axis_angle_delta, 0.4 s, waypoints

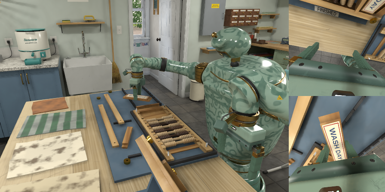R 464 -370 960, 0 -1 -100, -64 -77 0, 49. L 415 378 1040, 0 0 -100, 0 -100 0, 110. Base. Camera 803 748 1420, -30 -88 -37, -94 33 -1

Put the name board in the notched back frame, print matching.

right position: -3.1 9.4 0.1; rotation: 0.00 0.01 1.00 24.9; gripper: 3.9
left position: 0.0 0.0 0.0
base: 0.0 0.0 0.0
